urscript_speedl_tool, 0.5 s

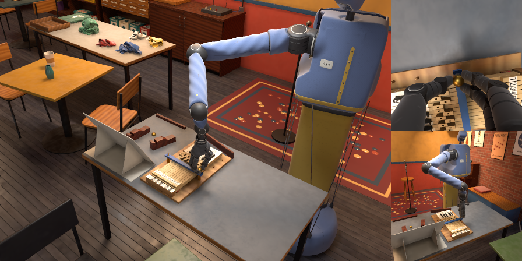R 51 1196 1450, 0 100 0, -79 0 -61, 15, tips 0 -19 177, 15 19 177, -15 18 177. Base. Camera 1293, 1 55 84, 100 -2 0

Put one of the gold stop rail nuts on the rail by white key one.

speedl(in_tool([0.002, 0.000, 0.000, -0.01, 0.00, 0.43]), a=5)
rq_move(226)
set_thumb([0.000, -0.023, 0.007])
set_index([0.000, 0.021, 0.006])
set_middle([0.000, 0.014, 0.004])
set_base([0.000, 0.000, 0.000])
